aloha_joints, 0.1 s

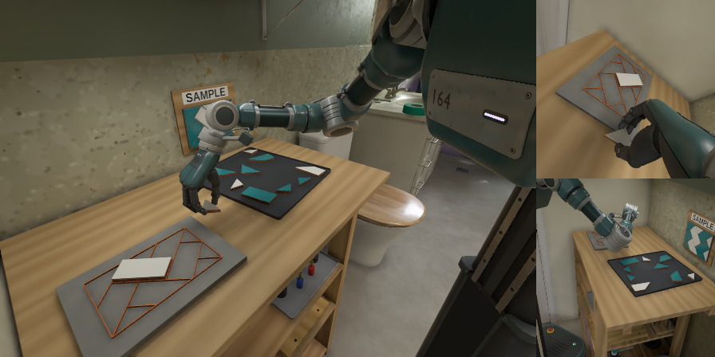R joints 10 49 -16 106 64 -70 -27, 462 -240 67, -7 -8 -99, 66 75 -11, 22, tips 15 28 124, 24 65 125, 6 65 125, -10 42 56, -22 42 51. Torso joints 813. Base. Camera 294 263 424, 3 -87 -49, -100 -2 -1
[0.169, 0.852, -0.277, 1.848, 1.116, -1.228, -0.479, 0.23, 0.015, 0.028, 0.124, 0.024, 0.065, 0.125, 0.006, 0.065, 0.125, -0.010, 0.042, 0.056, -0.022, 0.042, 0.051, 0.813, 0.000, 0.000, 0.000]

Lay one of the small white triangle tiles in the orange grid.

[0.287, 0.746, -0.378, 1.803, 1.023, -1.270, -0.424, 0.07, 0.016, 0.039, 0.122, 0.023, 0.059, 0.124, 0.006, 0.059, 0.123, -0.011, 0.042, 0.056, -0.021, 0.041, 0.052, 0.812, 0.000, 0.000, 0.000]
